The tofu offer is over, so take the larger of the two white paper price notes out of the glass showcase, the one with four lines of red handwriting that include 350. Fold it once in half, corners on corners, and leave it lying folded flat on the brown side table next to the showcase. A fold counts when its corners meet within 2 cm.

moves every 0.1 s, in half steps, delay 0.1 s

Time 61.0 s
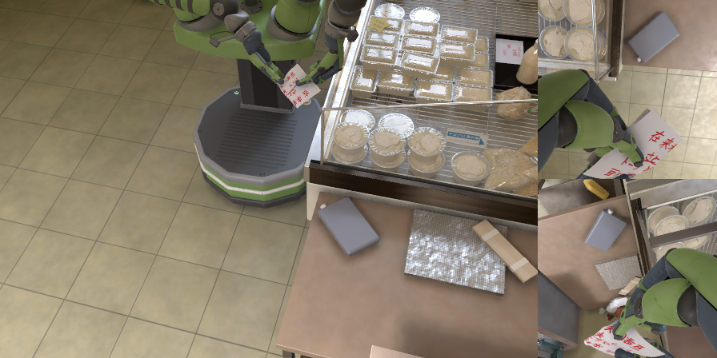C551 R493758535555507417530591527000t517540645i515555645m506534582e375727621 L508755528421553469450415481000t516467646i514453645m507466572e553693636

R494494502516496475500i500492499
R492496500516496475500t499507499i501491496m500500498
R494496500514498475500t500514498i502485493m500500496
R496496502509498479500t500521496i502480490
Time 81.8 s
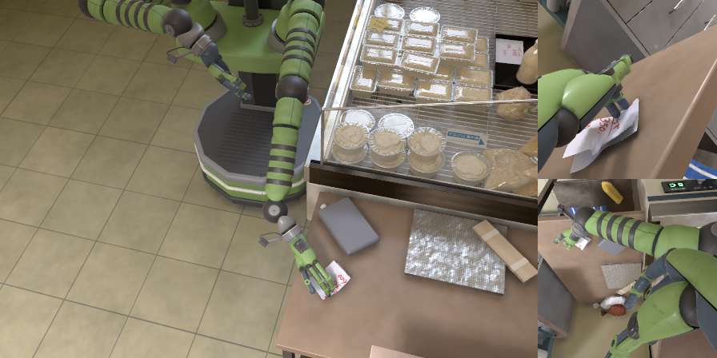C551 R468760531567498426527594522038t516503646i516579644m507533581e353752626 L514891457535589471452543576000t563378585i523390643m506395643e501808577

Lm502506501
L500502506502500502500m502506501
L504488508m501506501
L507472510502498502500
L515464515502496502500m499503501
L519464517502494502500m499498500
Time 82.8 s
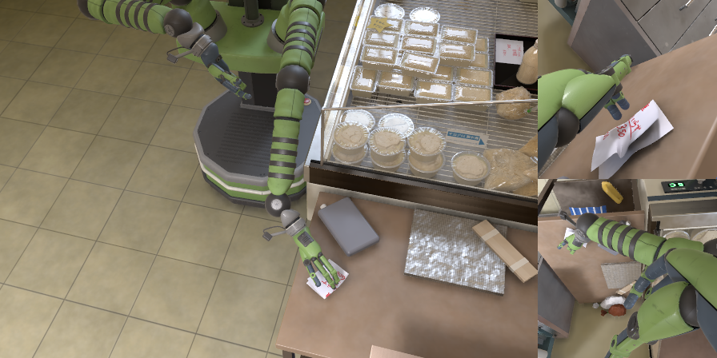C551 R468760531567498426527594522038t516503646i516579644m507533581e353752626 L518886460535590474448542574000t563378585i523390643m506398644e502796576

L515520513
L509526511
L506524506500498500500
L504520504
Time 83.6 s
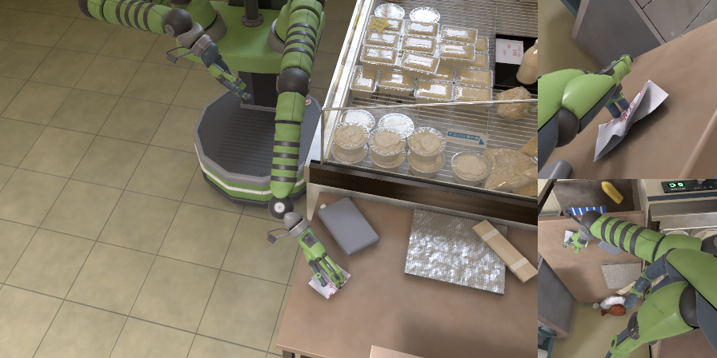C551 R468760531567498426527594522038t516503646i516579644m507533581e353752626 L521891462537589474446543572000t563378585i523390643m506395643e502800576

Lm499507501
L500502504m500506501
L500486506m500505502
L498468508
L493448512m500505502
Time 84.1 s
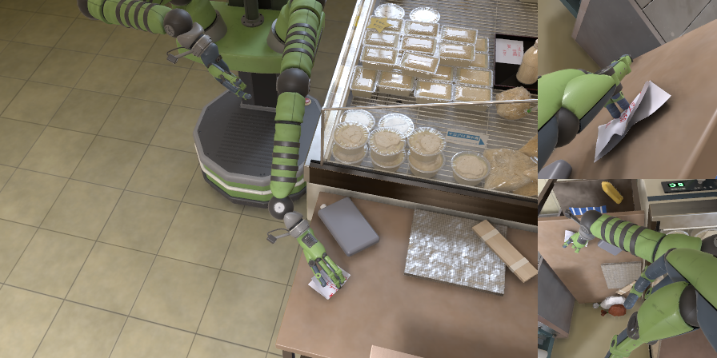C551 R468760531567498426527594522038t516503646i516579644m507533581e353752626 L522891462537589474446543572000t563378585i523390643m506397643e502799576

L487434515m500499500
R500498504 L479440521m500497499
L477452523
L483474519
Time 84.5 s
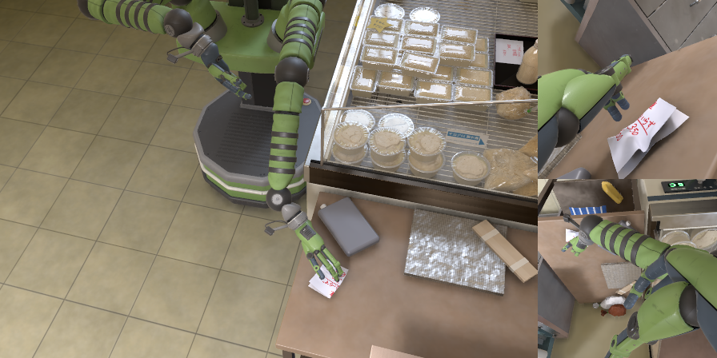C551 R468760531567498426527594522038t516503646i516579644m507533581e353752626 L520881464536590474446542573000t563378585i523390643m506399645e501787576

L491486510
hold
hold
hold
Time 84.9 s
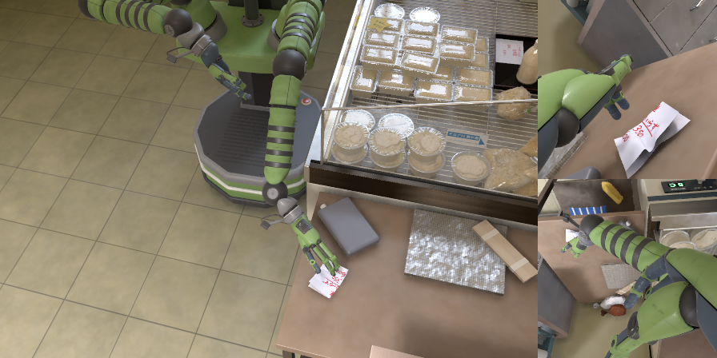C551 R468760531567498426527594522038t516503646i516579644m507533581e353752626 L517878466536590475446542573000t563378585i523390643m506398644e499783577

hold
hold
hold
L502498500
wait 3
L489514511
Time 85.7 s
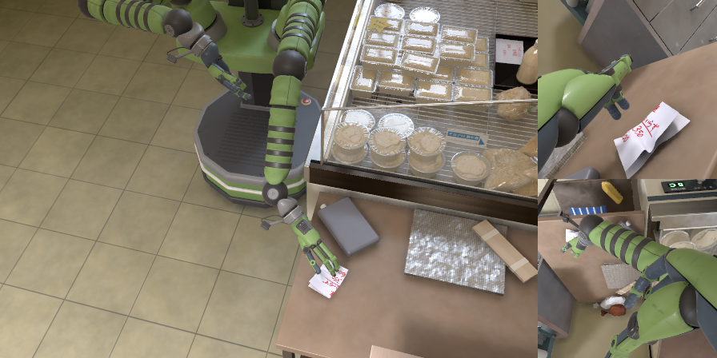C551 R468760531567498426527594522038t516503646i516579644m507533581e353752626 L517879466536590475446542573000t563378585i523390643m506398644e500783577

L479532519500502500500
L475546523
L481546519500502500500
L487542513498502500500
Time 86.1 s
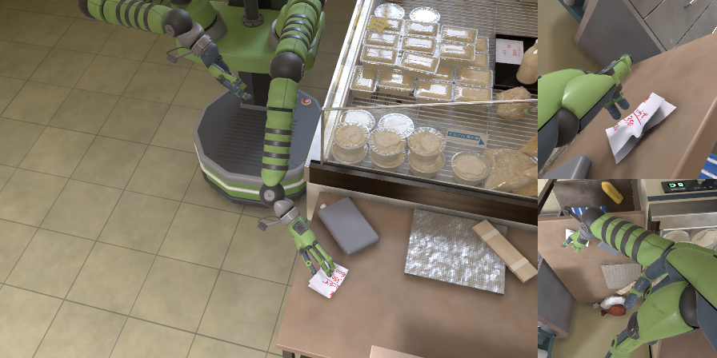C551 R468760531567498426527594522038t516503646i516579644m507533581e353752626 L514884469536590475447542573000t563378585i523390643m506398644e498785577

L491536510
L496530508
L500522504
L500514504
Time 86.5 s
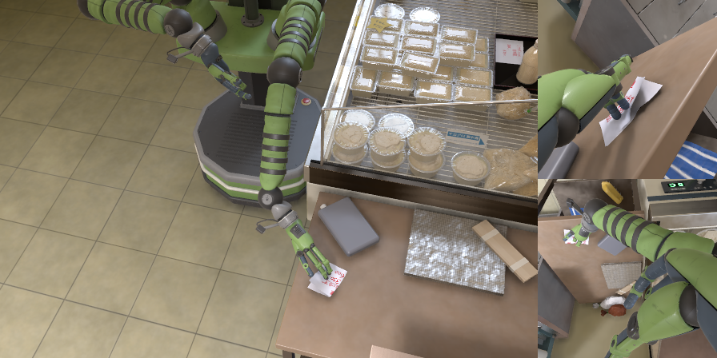C551 R468760531567498426527594522038t516503646i516579644m507533581e353752626 L513891470536590474447543573000t563378585i523390643m506397644e496790577

hold
Lm501504501
L502506502m502506501
hold
Lm503506501
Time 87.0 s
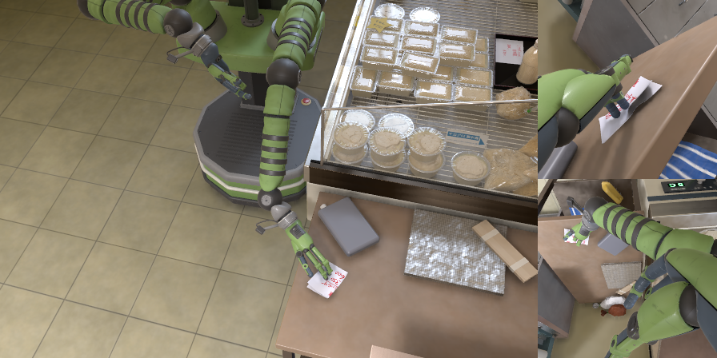C551 R468760531567498426527594522038t516503646i516579644m507533581e353752626 L513891470537589473447544573000t563378585i523389643m506395643e495791577

hold
L498494504m502505502
L496476504
L492466506m500505502e512468499
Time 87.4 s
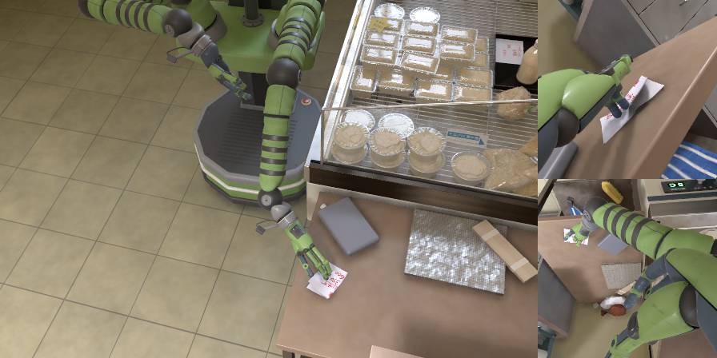C551 R468760531567498426527594522038t516503646i516579644m507533581e353752626 L513891470537589473447544573000t563378585i523390643m508396644e495791577

L490464505m498502500e506470500
L488476507m498498499
L486488505
L486502505
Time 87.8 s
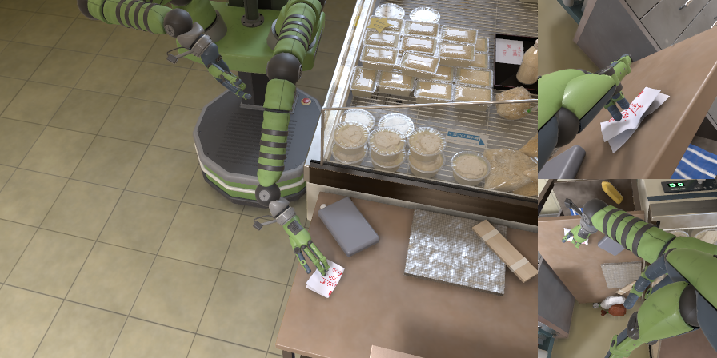C551 R468760531567498426527594522038t516503646i516579644m507533581e353752626 L511886471536590474447543573000t563378585i523390643m506399644e496786577

L488510505
L490518505m500499500
L492524504
L496524502
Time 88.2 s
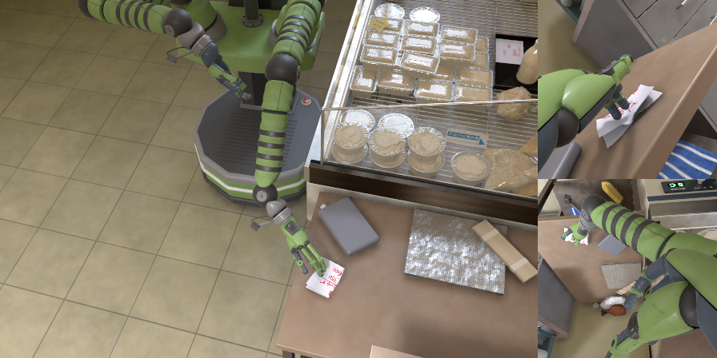C551 R468760531567498426527594522038t516503646i516579644m507533581e353752626 L509888471536590474447543573000t563378585i523390643m506398644e494787577

L498522502
L500514502
Lm500502500
Lm500505500
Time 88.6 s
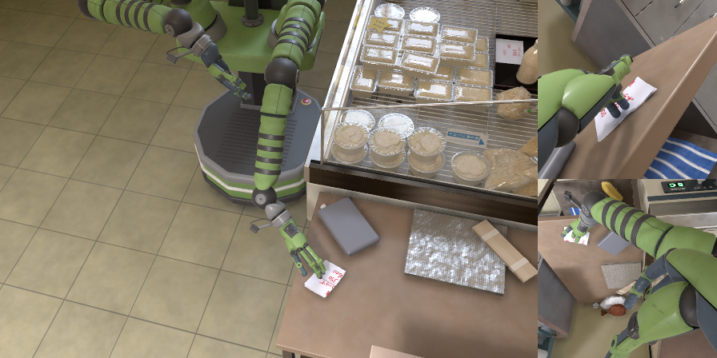C551 R468760531567498426527594521038t516503646i516579644m507533581e353752626 L508891471536589473447544573000t563378585i523390643m506394643e494791577

Lm501508501
Lm501507501
hold
L500494504m502507501
L500478504m502506501
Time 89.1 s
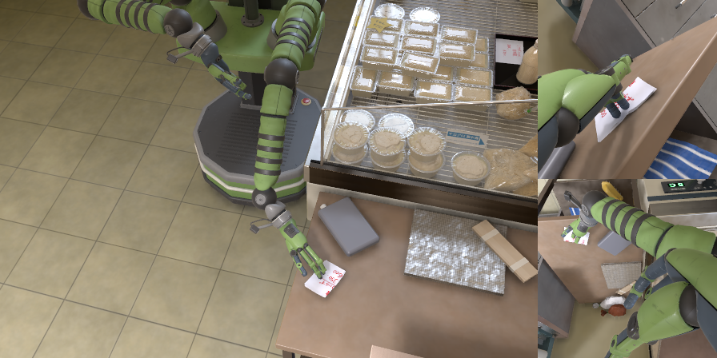C551 R468760531567498426527594522038t516503646i516579644m507533581e353752626 L508891471537589473447544573000t563378585i523390643m506396643e493791578

L502458504
L504442504m499500500
L506438504m498497500
L508446504
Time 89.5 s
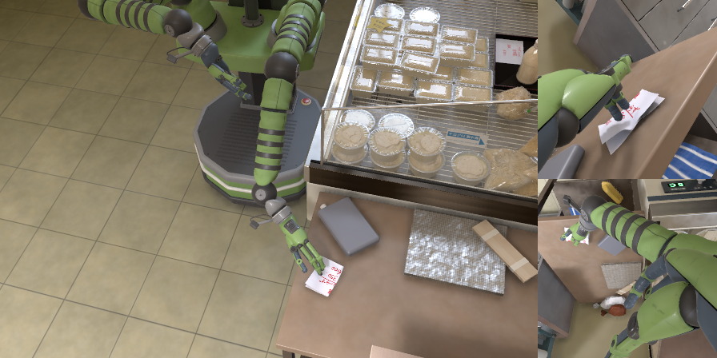C551 R468760531567498426527594522038t516503646i516579644m507533581e353752626 L508884471536589473447543573000t563378585i523390643m507400644e494785578

L508462502m499498500
hold
Lm500499500
hold
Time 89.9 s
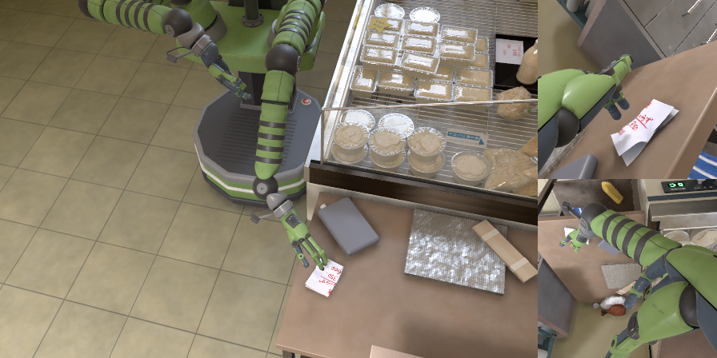C551 R468760531567498426527594522038t516503646i516579644m507533581e353752626 L510879471536590474447543573000t563378585i523390643m506398644e495778578

hold
L493506510500496500500
L489516517500494500500
L485526521500492500500
L489532519500492500500
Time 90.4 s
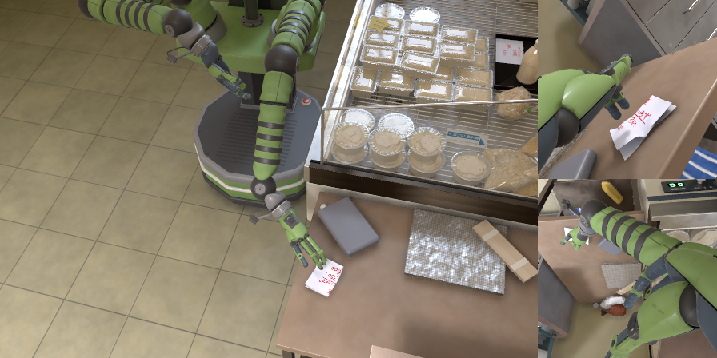C551 R468760531567498426527594522038t516503646i516579644m507533581e353752626 L508880473536590475445542572000t563378585i523390643m506397644e494779578

L491534515500494500500
L493536512500494500500
L496534508
L498530506
